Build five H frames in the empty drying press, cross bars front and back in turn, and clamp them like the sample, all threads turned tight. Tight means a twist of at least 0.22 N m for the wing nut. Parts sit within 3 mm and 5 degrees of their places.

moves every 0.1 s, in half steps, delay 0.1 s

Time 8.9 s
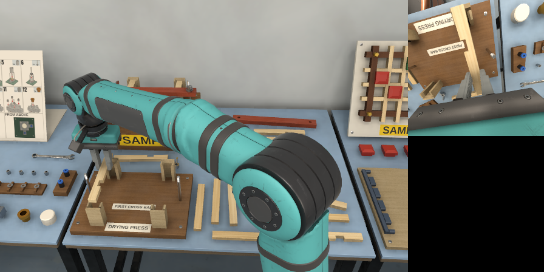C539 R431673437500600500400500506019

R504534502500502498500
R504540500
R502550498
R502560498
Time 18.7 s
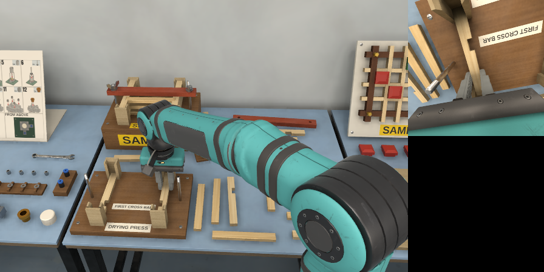C539 R471692434500600500400500506019

hold
hold
hold
R502500500502500500512
hold
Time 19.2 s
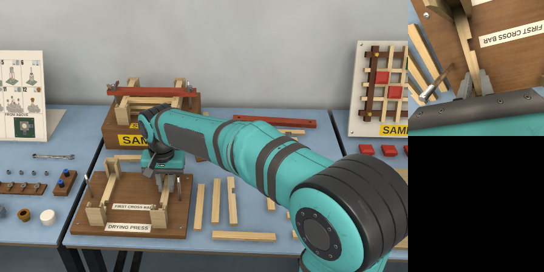C539 R471694434500600500400500507019

hold
hold
R500490498
R500462498
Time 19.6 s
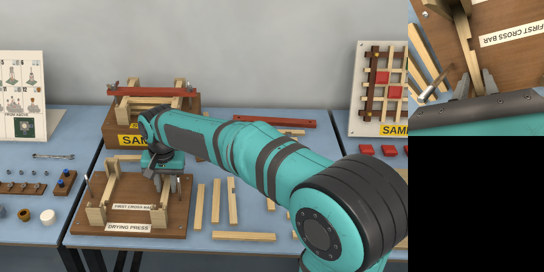C539 R472694435500600500400500506031

R502426496
R509384491
R521356481
R543354459
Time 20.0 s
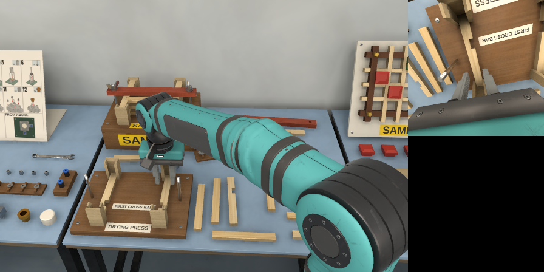C539 R472683434500600500400500507031

R570372433500500500496
R594430410
R606492399
R593564410
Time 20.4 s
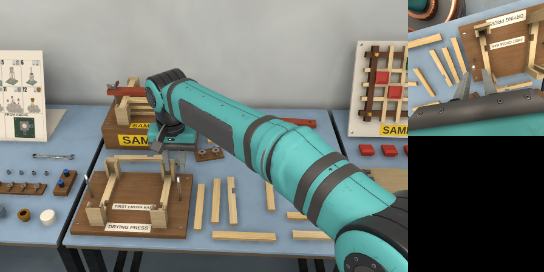C539 R482665424500600501400500506027

R572610429
R543626457
R525616476
R511578487
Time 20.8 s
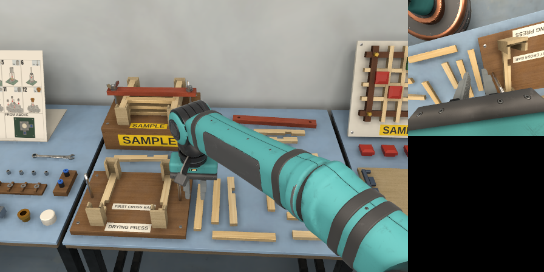C539 R493681413500600500400500507027

hold
R502514496
hold
hold
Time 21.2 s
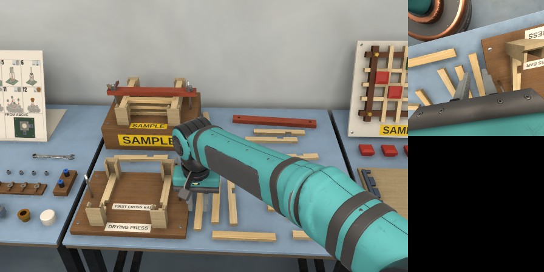C539 R494688412500600500400500507027

hold
R500516500
R500536500
R500548500
R500546498
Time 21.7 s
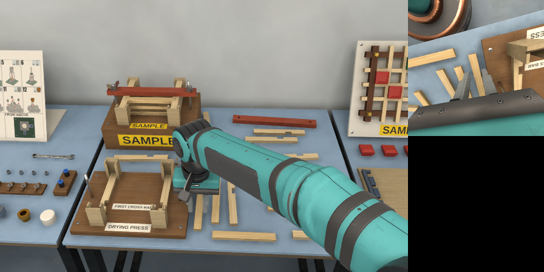C539 R494691413500600500400500507027

R502536498
R502524498
R502512498500500500500
hold
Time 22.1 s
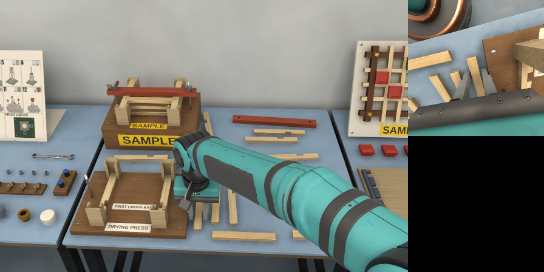C539 R494697413500600500400500507027

hold
hold
R500498498500500500484
hold
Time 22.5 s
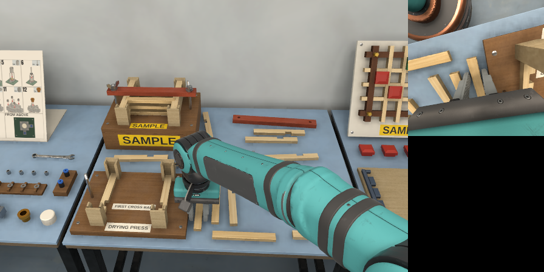C539 R494698413500600500400500506027

hold
hold
R502494500
R502466500
R500430500500502500500
